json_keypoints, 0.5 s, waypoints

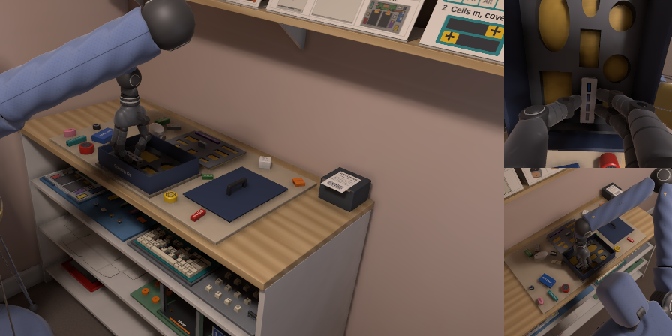R 586 -72 52, -1 0 -100, -98 -20 1, 20, tips 0 -22 176, 15 21 178, -15 21 178. Base. Camera 12 -1432 782, 55 69 -47, 80 -59 7
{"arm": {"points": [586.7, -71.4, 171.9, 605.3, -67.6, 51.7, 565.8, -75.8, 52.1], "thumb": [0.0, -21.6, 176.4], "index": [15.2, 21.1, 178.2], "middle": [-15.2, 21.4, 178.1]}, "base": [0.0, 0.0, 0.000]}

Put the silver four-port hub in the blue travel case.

{"arm": {"points": [586.6, -71.4, 172.1, 609.6, -66.7, 51.9, 561.3, -76.7, 52.4], "thumb": [0.0, -25.4, 177.0], "index": [15.2, 25.2, 178.5], "middle": [-15.2, 25.4, 178.4]}}
